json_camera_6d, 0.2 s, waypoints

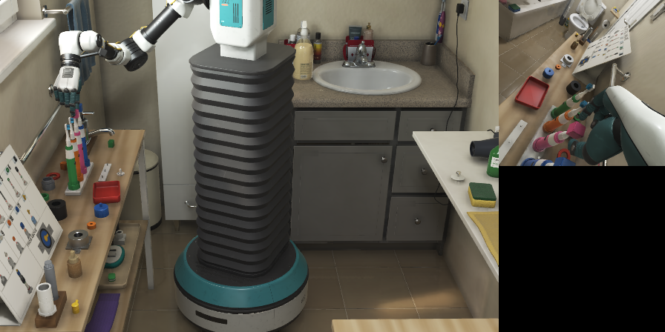R -567 -183 2158, -1 90 43, 0 43 -90, 20, tips 15 23 124, 15 72 125, 7 44 71, -10 41 63, -22 39 58. Base. Camera 1040, 0 -90 -44
{"arm": {"position": [-0.567, -0.183, 2.158], "rotation": [1.000, 0.011, 0.005, 0.000, 0.429, -0.903], "gripper": 0.020, "thumb": [0.015, 0.023, 0.124], "index": [0.015, 0.072, 0.125], "middle": [0.007, 0.044, 0.071], "ring": [-0.010, 0.041, 0.063], "little": [-0.022, 0.039, 0.058]}, "base": [0.000, 0.000, 0.000]}

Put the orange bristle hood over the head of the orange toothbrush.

{"arm": {"position": [-0.560, -0.205, 2.158], "rotation": [0.997, 0.072, -0.003, -0.034, 0.429, -0.903], "gripper": 0.020, "thumb": [0.015, 0.023, 0.124], "index": [0.015, 0.072, 0.126], "middle": [0.007, 0.044, 0.073], "ring": [-0.010, 0.040, 0.066], "little": [-0.021, 0.039, 0.059]}, "base": [0.000, 0.000, 0.000]}
